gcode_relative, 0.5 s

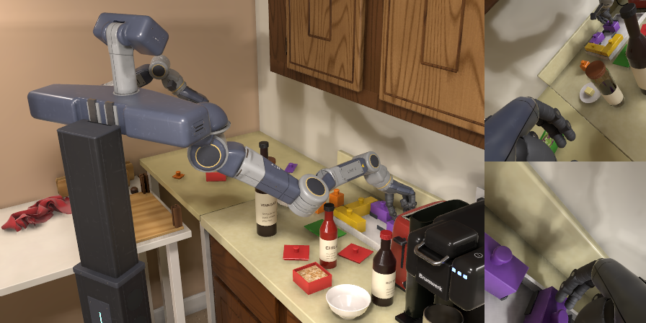R 609 -576 65, -7 -22 -97, 83 -56 6, 26, tips 14 24 124, 24 66 125, 6 66 125, -10 41 63, -22 39 58. L 461 96 325, -1 1 -100, -68 74 1, 22, tips 15 -28 125, 24 -66 125, 7 -65 126, -10 -40 66, -22 -39 60. Base. Camera -1030 -1031 971, 77 50 -39, 52 -85 -5

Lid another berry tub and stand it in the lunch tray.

T1 G91 G1 X-0.2 Y0.4 Z11.1 A0.0 B0.0 C0.0 S28.4
T1 M100 (thumb) 1.8 0.1 -0.3
T1 M100 (ring) 0.0 -1.2 2.3
T2 G91 G1 X0.4 Y-0.3 Z-0.1
